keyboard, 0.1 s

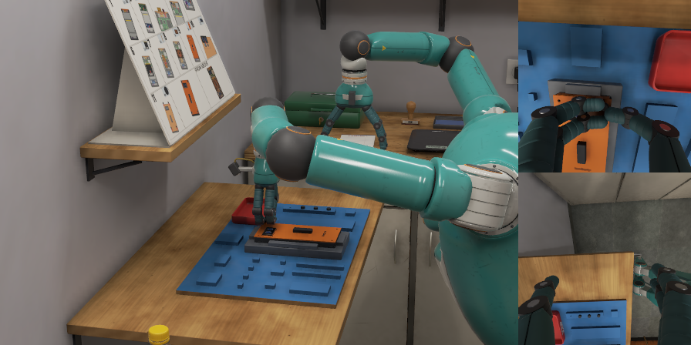R 217 572 2025, 0 100 1, 97 1 -24, 126, tips 0 -75 146, 12 74 147, -12 74 147. L 5 659 1709, -2 100 -5, 23 6 97, 0, tips 0 9 128, 12 -8 130, -12 -3 128. Base. Camera 1602, -1 30 95, 100 2 0

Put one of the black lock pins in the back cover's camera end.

-
